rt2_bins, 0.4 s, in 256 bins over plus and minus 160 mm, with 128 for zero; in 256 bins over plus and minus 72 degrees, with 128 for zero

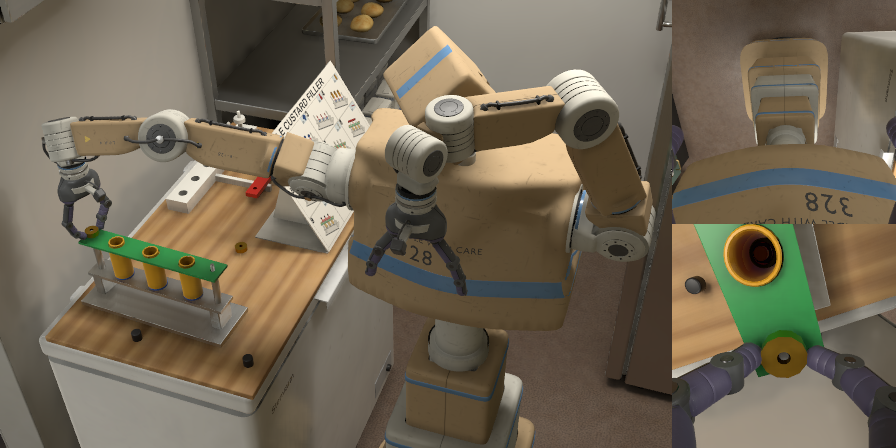R 101 -793 199, 0 0 -100, 92 -38 0, 26, tips 0 -22 146, 0 21 147. L 284 -10 434, 0 0 -100, 0 -100 0, 126, tips 0 75 146, 0 -74 147. Base. Camera 1290 297 1390, -72 -31 -63, -36 93 -5

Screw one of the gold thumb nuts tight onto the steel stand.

0 128 128 128 128 128 203 177 128 124 128 128 132 128 128 128 128 128 128 128 0 128 128 128 128 128 128 128 128 128
